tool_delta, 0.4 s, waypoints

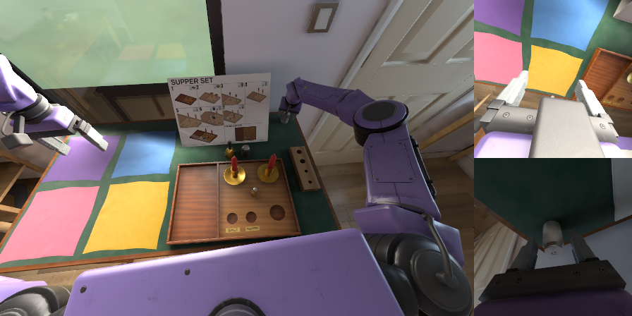R 258 585 629, 10 94 32, -96 0 29, 62. L -437 364 264, 0 100 0, 99 0 14, 94. Base. Head -8 58. Camera 629, 0 85 53, 100 0 0

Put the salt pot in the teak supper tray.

R500500509500500500500 L500500500 B500500500
